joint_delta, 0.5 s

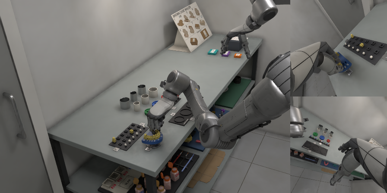R joints 57 77 -45 129 -119 80 -115, 515 -249 308, 0 0 -100, 100 0 0, 104, tips 9 -10 133, 25 112 135, 7 113 135, -11 113 131. L joints 37 -2 -28 67 -20 -116 110, 649 146 61, 1 5 -100, -11 -99 -5, 2, tips 17 -38 134, 17 -66 136, 7 -48 70, -11 -45 62. Torso joints 861. Base. Camera -137 938 843, 64 -60 -48, -72 -69 -8

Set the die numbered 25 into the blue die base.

L500500500498500501501509t499508500i500495499m500500500r500500500 B500500500
